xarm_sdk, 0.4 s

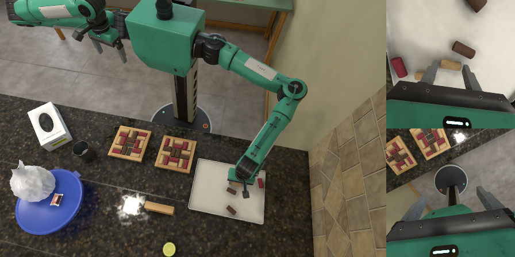R 355 -98 435, 0 0 -100, -10 -99 0, 110. L 543 550 31, 2 0 -100, 17 -99 0, 53. Base. Camera 886 453 1049, -47 -17 -87, -36 93 0
right.set_servo_cartesian([355.1, -98.3, 434.8, 179.9, 0.1, -6.0])
right.set_gripper_position(850)
left.set_servo_cartesian([542.9, 550.2, 30.9, 180.0, -1.1, 9.7])
left.set_gripper_position(410)
base.move(0.0, 0.0, 0.0)

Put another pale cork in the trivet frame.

right.set_servo_cartesian([355.1, -98.4, 434.8, 180.0, 0.1, -6.0])
left.set_servo_cartesian([542.5, 550.3, 31.0, 179.9, -1.1, 9.2])
left.set_gripper_position(294)
base.move(0.2, 0.2, 0.0)
